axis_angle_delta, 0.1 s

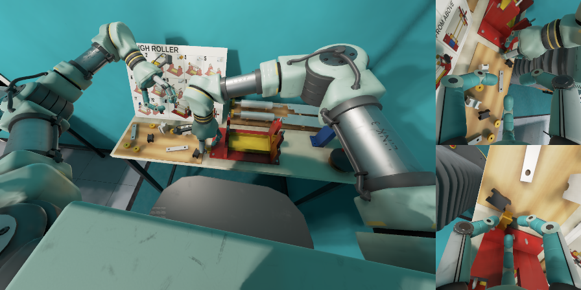R 409 116 36, 0 0 -100, 100 -5 0, 37, tips 0 -27 147, 23 13 146, -23 13 146. L 470 253 165, -35 -64 -68, -33 -60 73, 41, tips 0 28 133, 24 -14 133, -24 -14 133. Base. Camera 97 16 511, 56 10 -83, 18 -98 0

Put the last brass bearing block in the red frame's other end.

right position: 0.0 0.0 -1.0; rotation: 0.65 -0.44 0.62 0.1; gripper: 3.8; thumb: 0.0 0.0 0.0; index: 0.1 0.0 0.0; middle: -0.1 0.0 0.0
left position: 0.0 0.0 0.0; thumb: 0.0 0.0 0.0; index: 0.0 0.0 0.0; middle: 0.0 0.0 0.0
base: 0.0 0.0 0.0
